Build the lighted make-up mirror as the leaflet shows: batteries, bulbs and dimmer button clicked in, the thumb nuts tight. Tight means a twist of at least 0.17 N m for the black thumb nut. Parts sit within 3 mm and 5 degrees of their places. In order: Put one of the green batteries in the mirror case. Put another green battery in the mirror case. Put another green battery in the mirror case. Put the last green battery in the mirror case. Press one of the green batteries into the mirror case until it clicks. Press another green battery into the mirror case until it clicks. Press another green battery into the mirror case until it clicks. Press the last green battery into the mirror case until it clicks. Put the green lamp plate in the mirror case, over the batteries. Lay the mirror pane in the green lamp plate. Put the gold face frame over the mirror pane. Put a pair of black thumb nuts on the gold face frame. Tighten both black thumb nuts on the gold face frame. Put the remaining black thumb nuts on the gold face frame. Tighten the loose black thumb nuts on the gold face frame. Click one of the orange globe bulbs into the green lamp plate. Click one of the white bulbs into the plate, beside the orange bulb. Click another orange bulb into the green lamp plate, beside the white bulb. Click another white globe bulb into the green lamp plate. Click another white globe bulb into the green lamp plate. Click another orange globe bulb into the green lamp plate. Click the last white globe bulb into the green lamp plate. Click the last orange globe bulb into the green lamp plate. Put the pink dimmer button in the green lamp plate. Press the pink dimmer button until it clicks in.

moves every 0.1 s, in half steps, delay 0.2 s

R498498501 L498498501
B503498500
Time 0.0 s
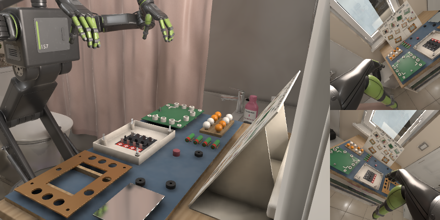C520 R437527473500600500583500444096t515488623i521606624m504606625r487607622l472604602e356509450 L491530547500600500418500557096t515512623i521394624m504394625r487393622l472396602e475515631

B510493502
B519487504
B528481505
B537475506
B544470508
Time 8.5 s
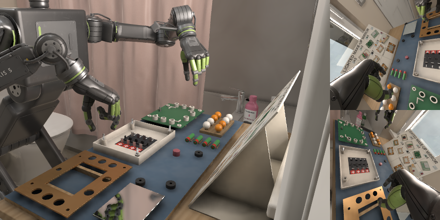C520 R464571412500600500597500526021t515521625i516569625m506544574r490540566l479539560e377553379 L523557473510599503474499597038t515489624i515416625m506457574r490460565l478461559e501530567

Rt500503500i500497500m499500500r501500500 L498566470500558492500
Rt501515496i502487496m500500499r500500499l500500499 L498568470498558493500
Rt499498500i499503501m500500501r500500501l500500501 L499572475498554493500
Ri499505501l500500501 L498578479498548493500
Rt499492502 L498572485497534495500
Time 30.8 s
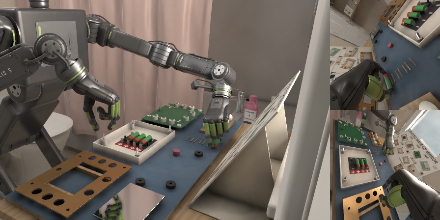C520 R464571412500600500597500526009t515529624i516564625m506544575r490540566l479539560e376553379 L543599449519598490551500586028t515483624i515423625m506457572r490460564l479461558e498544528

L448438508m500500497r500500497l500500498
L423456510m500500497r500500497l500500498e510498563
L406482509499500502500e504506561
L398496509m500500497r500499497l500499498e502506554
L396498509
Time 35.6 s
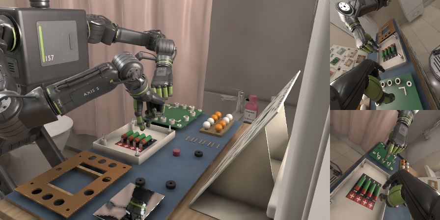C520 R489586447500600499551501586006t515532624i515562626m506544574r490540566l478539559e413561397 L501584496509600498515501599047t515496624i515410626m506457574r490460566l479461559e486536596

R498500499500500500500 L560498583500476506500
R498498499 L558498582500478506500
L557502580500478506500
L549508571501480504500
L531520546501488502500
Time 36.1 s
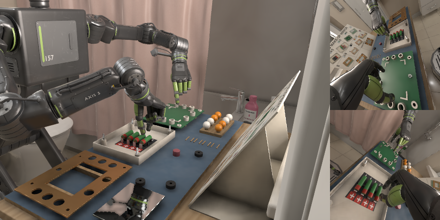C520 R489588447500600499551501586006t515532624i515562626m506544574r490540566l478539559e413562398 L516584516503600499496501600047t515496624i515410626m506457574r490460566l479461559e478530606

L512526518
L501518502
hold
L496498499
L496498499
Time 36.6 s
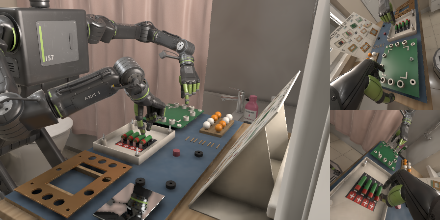C520 R489588447500600499551501586006t515532624i515562626m506544574r490540566l478539559e413562398 L523589527500600500487500599047t515496624i515410626m506457574r490460566l479461559e475529608

L498498499500498500500
hold
R499498498 L496498499500500500500
hold
hold
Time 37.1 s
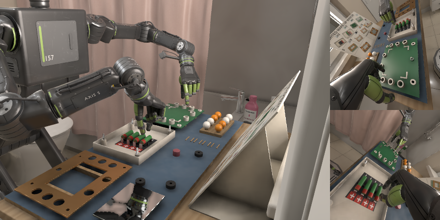C520 R489588447500600499551501586006t515532624i515562626m506544574r490540566l478539559e413562398 L523590527500600500486500599047t515496624i515410626m506457574r490460566l479461559e475529608

L498496499
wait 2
R498508499
R498516499
R498520499
R498518499
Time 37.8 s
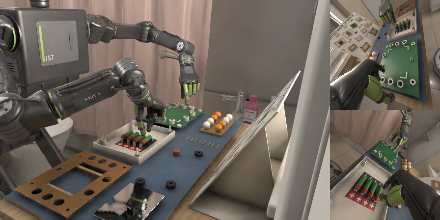C520 R489590447500600499551501586006t515532624i515562626m506544574r490540566l478539559e412562398 L523590527500600500486500599047t515496624i515410626m506457574r490460566l479461559e475529608

R498520499
R498522499
R496528499500500500500i500501500
R497534497
R497528497t500501500
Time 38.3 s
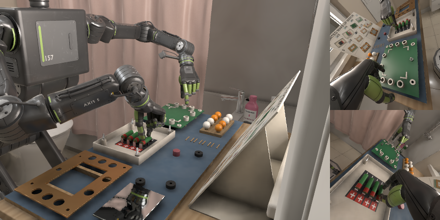C520 R489593447501600500551500586006t515531624i516561625m506544574r490540566l478539559e412564398 L523589527500600500486500599047t515496624i515410626m506457574r490460566l479461559e475529608

Ri499503500
hold
Ri499503501
R499522498t500499500i499504501
R499506498t501499500i499505501
R494488498i499506501
R484478506i499506501
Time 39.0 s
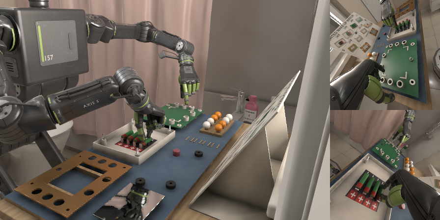C520 R489594447501600499551500586007t515531624i516561625m506544575r490540566l478539559e412564399 L523589527500600500486500599047t515496624i515410626m506457574r490460566l479461559e475529608

R473476513i500502500
R473492515i500498500
R478506511t499500500
R488518505
R496522501
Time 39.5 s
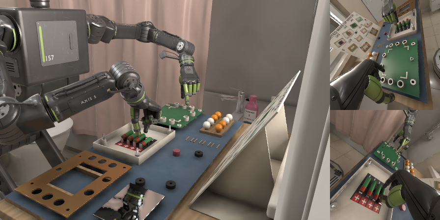C520 R485592450500600499551500586009t516530624i515565626m506544575r490540566l478539559e409565397 L523589527500600500486500599047t515496624i515410626m506457574r490460566l479461559e475529608

R496528499
R496534499t500501500
R497528497
hold
hold
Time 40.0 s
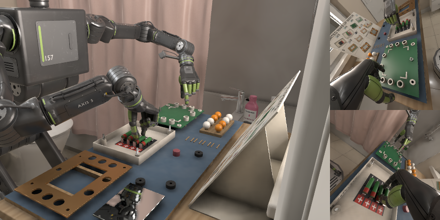C520 R484594451501600500551499586010t515528624i515563625m506544574r490540566l478539559e408566398 L523589527500600500486500599047t515496624i515410626m506457574r490460566l479461559e475529608

hold
R497508497t501501500i500504500
R494488498
R484480506
R473478513t500499500
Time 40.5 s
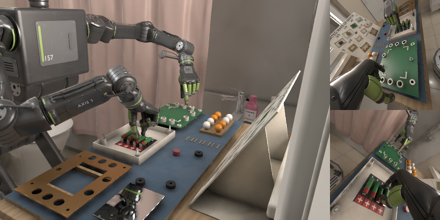C520 R484594451501600500551500586009t515529624i515563625m506544574r490540566l478539559e408566398 L523589527500600500486500599047t515496624i515410626m506457574r490460566l479461559e475529608

R473492515i500499500
R480506511
R488518505
R496522501
R498526499
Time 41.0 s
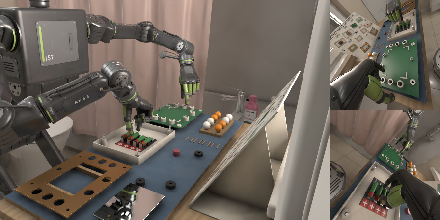C520 R479592453500600499551500586011t515529624i515565625m506544575r490540566l478539559e406566397 L523589527500600500486500599047t515496624i515410626m506457574r490460566l479461559e475529608

R496532499
R497528497t500502500
Rt500509498i500495499m500500498r500500499
Rt501516496i502488497m500500497r500500497l501500497
Rt502523493i503482494m500500497
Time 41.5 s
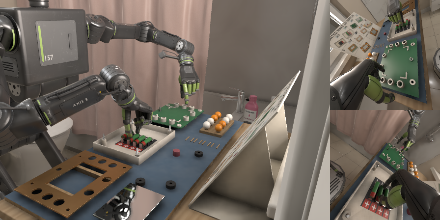C520 R479594454501600500551500586012t515527624i516564625m506544574r490540566l478539559e406568397 L523589527500600500486500599047t515496624i515410626m506457574r490460566l479461559e475529608

R497524497t502522493m500500498
R499504504t501514497i500497499l501500500
R498484508t500501500i498512504m500500502r500500502l500500502
R489474511t500489503i497517505
R475476516t500488503m500500502
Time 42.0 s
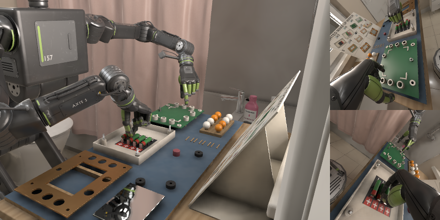C520 R478595453500600499551501586000t515539622i517551621m506544571r490540563l479539557e406567397 L523590527500600500486500599047t515496624i515410626m506457574r490460566l479461559e475529608

R472492513m500500502r500500501l500500502
R477508508
R488518505l500500501
R498522501
R498528499
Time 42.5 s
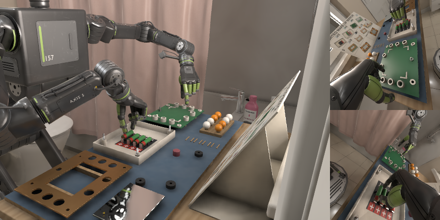C520 R474592457500600500551500586012t515527625i515566625m507544574r490540566l479539560e404568396 L523589527500600500486500599047t515496624i515410626m506457574r490460566l479461559e475529608

R496532499i500502501
R497526497i500503501
R497528497t500502499
Ri500504501
R497526497i499504501
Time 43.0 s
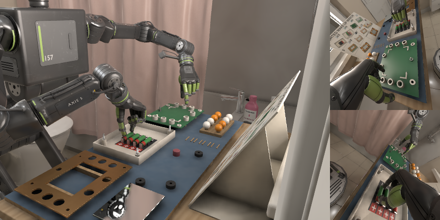C520 R474594457501600500551500586013t515526625i515565625m507544575r490540566l479539560e403569397 L523589527500600500486500599047t515496624i515410626m506457574r490460566l479461559e475529608

Ri499505501
R497516497t499501500i499507501
R497498497i499508501
R499482498i499508501
R498468499
R498470499t500499500i500499500
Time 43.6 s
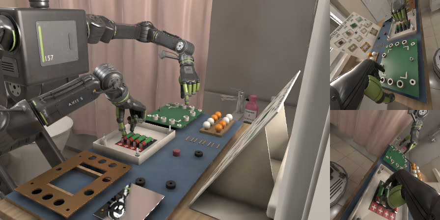C520 R474593457500600500551500586016t514526624i515571626m507544575r490540566l479539560e404568396 L523590527500600500486500599047t515496624i515410626m506457574r490460566l479461559e475529608

Ri500496500
hold
R498498499i500498500
hold
R498488499t500490501i500510500 Lt500489500i500510500
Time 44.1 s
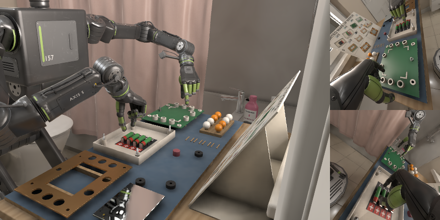C520 R474590457500600500550500586016t514525624i515569626m507544575r490540566l479539560e405567396 L523589527500600500486500599047t515496624i515410626m506457574r490460566l479461559e475529608

R498470499
R509466513501508498500 Lt500495500i500504500
R530478535501522498500t501497500 Lt501495500i501504500m500500499
R545490554500530500500 Lt500498500m500499500
R552496560500534500500 Lt501495499i501508499m500500499r500500499
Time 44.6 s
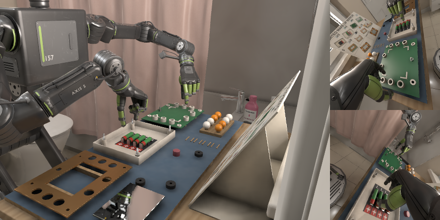C520 R476585459501600500554500584030t514516625i515578626m506544575r490540566l479539560e407565396 L523589527500600500486500599034t515487625i515418626m506457574r490460566l479461559e475529608

R552496560500536500500 Lt500501500i500501500m500500501r499500500
R551498557501536498500 Lt500501500r500500501
R550498559501536498500 Lr500500501
R552498560501536498500
R550500559501534498500
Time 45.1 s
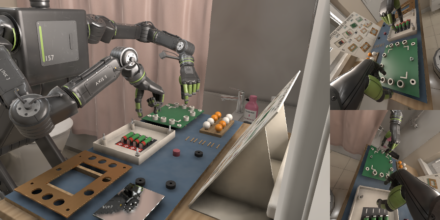C520 R490584475500600500578500562031t515516625i515579626m506544575r490540566l479539560e421566409 L523590527500600500486500599030t515485624i515422626m506457575r490460566l479461559e475529608

R547504554498532499500e544486560
R534512543498526499500e536478537
R517524521501514498500e515488512
R505524505
hold
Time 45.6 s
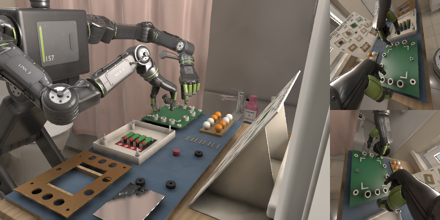C520 R503587489500600500593500538031t515516625i515579626m506544575r490540566l479539560e433562424 L523590527500600500486500599030t515485624i515422626m506457575r490460566l479461559e475529608

hold
hold
hold
R494510498t500513500i500487500 L496510499t500488500i500512500
R492520498500502500500 L496520499
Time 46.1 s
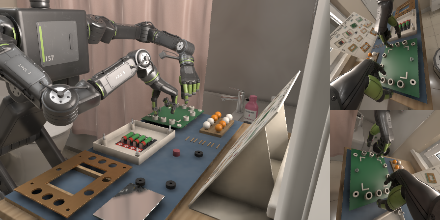C520 R503589489500600500593500538031t515516625i515579626m506544575r490540566l479539560e432563424 L523589527500600500486500599030t515485624i515422626m506457575r490460566l479461559e475529608

R494522500t500513499i501486499 L497522497t500488500i500514500
R496518501t500505499 L496518499t500491500i500507500
R498514499t500504500i501495500 L498514499t500497500i500505500
R499510498i500501500 L498508499t500497500i500502499
Rt500501499i500498499 L498504499t500498499i501506498m500500499r500500499
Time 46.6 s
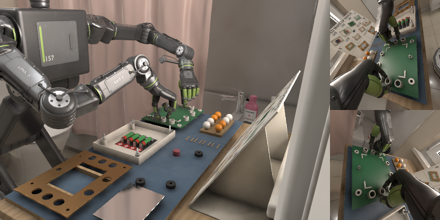C520 R502594490500600500593500537009t515530624i516563625m506544575r490540566l479539560e431566424 L523595527500600500486500599008t515470625i515436626m506457575r490460566l479461559e475531608

Rt501506498i501492498m500500498r500501498l500500498 Lt501492498i502510497m500500497r500500497l500499498
Rt501511496i502487496m500500497r500500497l501500497 Lt501488496i502514496l501500497
R498494499t501512497i502487496m500500497 L496494499t501488496m500500497r500500497l501499497
R496478499t501513496i502487496m500500497r500500497l501501497 L496476499t501488496m500500497r500500497l501499498
R495456495t500513496m500500497r500500497 L495456495t501490497i501510497m500500497r500500497l500500498
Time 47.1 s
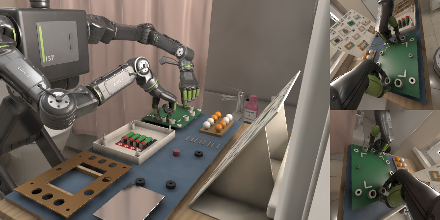C520 R502595489500600500593500537007t516531624i516562625m507544572r490540563l479539557e430566424 L523596527500600500486500599006t515469624i516439625m506456572r490460564l479461557e475531608

R486440475m500500497r500500497l500500498 L486442475t501495499i501506499m500500497r500500497l500500498e504486499
R473440453m500500497r500500497l500500498 L474438451t501494498i501506498m500500497r500500497l500500498
R463458430 L466456428t501492498i501508498m500500497l500499498
R458482418t501512497m500500497r500501498l500501498 L459484416t501490497i501509497m500500497r500499498l500499498
R455496413 L455496413t501488497i501511497m500500497r500499498
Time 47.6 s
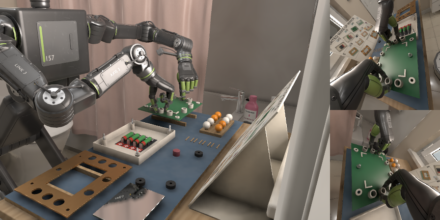C520 R499583483500600500593500537006t516532624i516562625m507544568r491540559l479540554e430562419 L520584520500600500486500599007t515470624i516440625m506456567r490460559l479460554e476529607

R455498413m500500497r499501498l500501498 L454496413t501487497i502512496m500500497l500499499
R455498415e441496436 L455496413t501486496i502513495m500499498r500499499l500499499
R455496415m500501498r499501499 L455498413t502486496e541520441
R455496413 L454498413i502513496m500499499r499499499e541520434
R455498413 L455496413r499499499e539518432
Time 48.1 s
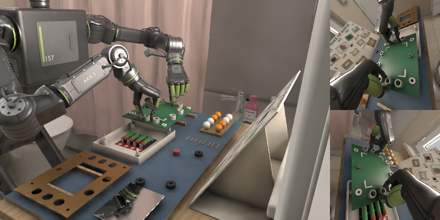C520 R487583459500600500593500537007t516531624i516562625m507544564r490541557l478541551e416563401 L508583496500600500486500599007t515470624i516440625m506455563r490459557l478458551e486535595

R457498416m500500499r500502499l500501499 L455498415
R460498420 L458496420
R467500439 L468500437t502487497i502512496r500499499
R476504460 L478504459498500499500
R488502482 L489504480t502488497i502511497
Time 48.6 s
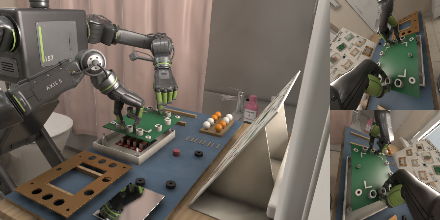C520 R476583436500600500593500537007t516531624i516562625m507545563r490543556l478542551e396561387 L497583474500600500486500599007t515470624i516440626m507455563r490458556l478458551e496540576

Lt502490497i502509497
R499498502 Lt502492498i501507498
Lt501494498i500505498m500500501
L498496501t501495499i500504499m500501502r500500501l501500501
Lt501494498r500501502l501501501
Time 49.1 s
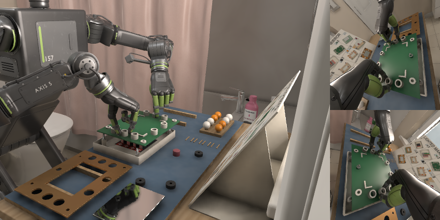C520 R474583433500600500593500537007t516531624i516562625m507545563r490543556l478542550e391560385 L495584470500600500486500599008t515470624i516440626m507455563r490457556l478458551e498542570

R491500502 L492500500t502488497i502509497
R477506500500502500500 L480504497500502500500t502486496i502512496r500500499
R473510499 L476510496500504500500t502486496m500499499l500499499
R482514499 L485512496t502485496i501512496
R494516500 L494514498r500499499
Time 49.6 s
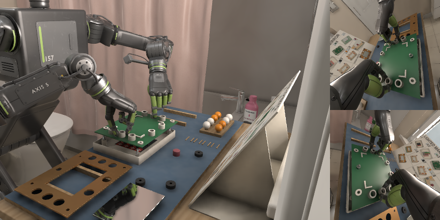C520 R471585432500600500593500536007t516531624i516561625m507545563r490543556l478542550e389560384 L492585470500600500487500599007t515470624i516440625m507456564r490458557l479459552e498543570

R499516502 L499516502i502512496m500500499
R499512502 L499512502
Lt503487496
Li502511496
Lt502488497
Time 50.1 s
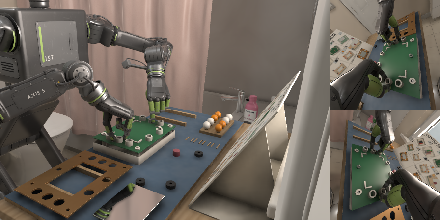C520 R470589432500600500593500536007t516531624i516561625m507545563r490543556l478542550e385562385 L491589469500600500488500599007t515470624i516440625m507455563r490457556l478458551e497545570

hold
R499502502 L498502499t502485495
R499508502 L498510499
R498514501 L498514501
R498514501 L498514501t503486496i502512496
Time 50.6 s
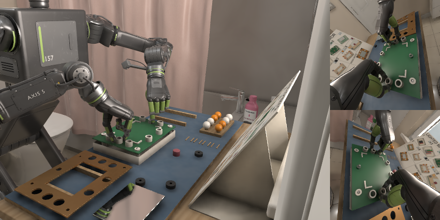C520 R470590432500600500593500536007t516531624i516561625m507545563r490543556l478542550e385562385 L491590469500600500488500599007t515470624i516440625m507455563r490457556l478458551e497546570

R499508502 L500508500
R499502502 L500502500
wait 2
Rt501507498i501494498 Lt501493498i500506498
R498498501t500499500i500499500 L498498499t500501500i500501500
R498496501t500498500i500502500 Lt500502500i500498500
R498494499t500496500i500504500 L498494501t500503500i500496500
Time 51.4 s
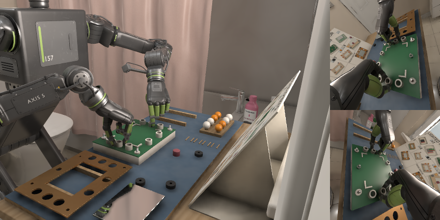C520 R470592432500600500593500536008t516530624i516562625m507545563r490543556l478542550e385563385 L491592469500600500488500599008t515470624i516440625m507455563r490457556l478458551e497547570

R498476499498502499500t500490500i500511500m500500502r500499502l500499501 L498480501t501509500i500487500m500500502r500501502l500501501
R499458496498504499500t500479500i500522500m500499507r500497504l501497503 L499462504t500516500i499482500m500503504r500500504l500500503
R507454473500512500500t499470500i499531500m500499508r500499505l500498504 L507446519t500512500m500501506r500501504l500501503
R513462445500524500500t500469498i500532498m500499507r500499503l501498506 L515444535t500506500i500493500m500500506r500503504l501502506
R516476428501532498500t500479498i500520498m499500505r500501504 L524462554500498500500m500500506r500502504
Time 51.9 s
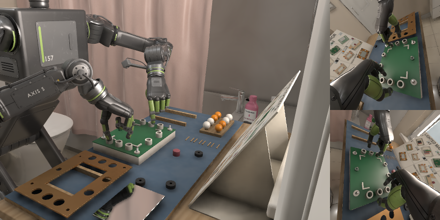C520 R470586431500600500594500534032t516514625i516579626m507544567r490541559l478540553e386561384 L492587470500600499488501599027t515483624i515424625m507457566r490457559l478458553e497545570

R518492420501536498500l501500504 L530486566m500500505r500502504l500500503
R518498418500538500500r500500503l500500502 L526496557500498500500r500500502l500500502
R520498418498538499500m500500501r500500502l500500502 L518498540r500500502
R521498417499538498500 L509498521
R519498416499538498500r500499501 Lm500500501r500500502
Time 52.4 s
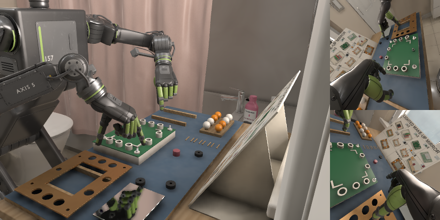C520 R476583409501600500600499499072t515488623i515605624m506544574r490541564l478539559e383558382 L499581485500600499486501599033t515486624i516421625m507457573r490460564l479460559e493538585

R519498416498538499500r500499501 L500498500
R518498418498538499500
R518498420499536498500
R518502420499536498500r500500501
R518518426498534499500
